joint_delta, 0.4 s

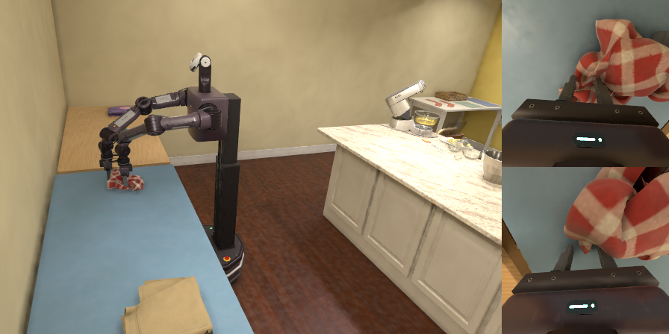R joints 82 5 -125 42 -59 20 -45, 612 -129 814, 0 0 -100, 0 100 0, 46. L joints 87 3 -120 66 -61 9 -24, 528 17 838, 0 0 -100, 0 -100 0, 36. Torso joints 778. Base. Camera 615 1943 1846, -38 -82 -42, -92 38 8

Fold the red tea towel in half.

R500500500499500500500500 L494539512527535497488500 B500500500
